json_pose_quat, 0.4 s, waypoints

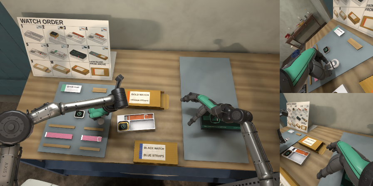R 533 -318 108, -14 62 -77, 98 20 -1, 95, tips 15 -8 124, 21 101 125, 4 102 125, -12 102 122, -28 99 105. L 522 54 67, 0 1 -100, -5 -100 -1, 15, tips 15 -24 125, 15 -63 126, 6 -44 64, -10 -41 57, -21 -40 52. Base. Camera 186 -154 907, 47 4 -88, 6 -100 -2
{"right": {"position": [0.533, -0.318, 0.108], "rotation": [0.265, -0.596, -0.729, -0.210], "gripper": 0.095, "thumb": [0.015, -0.008, 0.124], "index": [0.021, 0.101, 0.125], "middle": [0.004, 0.102, 0.125], "ring": [-0.012, 0.102, 0.122], "little": [-0.028, 0.099, 0.105]}, "left": {"position": [0.522, 0.054, 0.067], "rotation": [0.005, -1.000, 0.025, 0.000], "gripper": 0.015, "thumb": [0.015, -0.024, 0.125], "index": [0.015, -0.063, 0.126], "middle": [0.006, -0.044, 0.064], "ring": [-0.010, -0.041, 0.057], "little": [-0.021, -0.040, 0.052]}, "base": [0.000, 0.000, 0.000]}

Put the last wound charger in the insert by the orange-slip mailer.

{"right": {"position": [0.532, -0.318, 0.109], "rotation": [0.260, -0.598, -0.730, -0.205], "gripper": 0.094, "middle": [0.004, 0.103, 0.125], "ring": [-0.012, 0.103, 0.122], "little": [-0.028, 0.101, 0.104]}, "left": {"position": [0.514, 0.014, 0.067], "rotation": [0.006, -0.984, 0.178, 0.000], "gripper": 0.001, "thumb": [0.016, -0.041, 0.121], "index": [0.017, -0.047, 0.121], "middle": [0.006, -0.045, 0.062], "ring": [-0.010, -0.043, 0.056], "little": [-0.021, -0.041, 0.051]}, "base": [0.000, 0.000, -0.001]}
